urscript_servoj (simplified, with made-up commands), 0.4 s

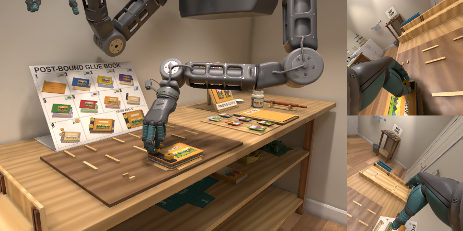R joints 33 23 -14 126 23 -114 26, 506 -214 432, 0 0 -100, 100 0 0, 96, tips 15 -12 123, 21 106 124, 4 106 125, -13 107 122. L joints 6 17 -58 103 -23 -85 82, 380 48 55, 0 0 -100, -93 -38 0, 18, tips 15 -30 124, 24 -62 125, 6 -65 126, -10 -41 60. Torso joints 594. Base. Camera 883 596 333, -71 -67 -24, -69 73 0
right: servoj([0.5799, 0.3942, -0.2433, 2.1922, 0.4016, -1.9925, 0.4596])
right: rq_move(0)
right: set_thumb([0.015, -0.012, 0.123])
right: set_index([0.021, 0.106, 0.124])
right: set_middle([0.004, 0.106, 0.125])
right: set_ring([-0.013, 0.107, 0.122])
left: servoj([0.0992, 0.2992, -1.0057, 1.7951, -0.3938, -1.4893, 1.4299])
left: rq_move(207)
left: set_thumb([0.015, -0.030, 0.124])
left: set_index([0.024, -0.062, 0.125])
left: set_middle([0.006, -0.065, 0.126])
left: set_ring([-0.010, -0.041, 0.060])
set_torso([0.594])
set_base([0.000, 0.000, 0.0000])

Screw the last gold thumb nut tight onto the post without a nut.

right: servoj([0.5812, 0.3947, -0.2430, 2.1921, 0.4018, -1.9937, 0.4591])
left: servoj([0.3233, 0.6453, -1.1949, 1.8979, 0.0993, -0.9066, 0.7673])
left: rq_move(247)
left: set_thumb([0.015, -0.036, 0.122])
left: set_index([0.023, -0.059, 0.125])
left: set_middle([0.006, -0.062, 0.124])
left: set_ring([-0.010, -0.042, 0.059])
set_base([0.000, 0.000, -0.0001])
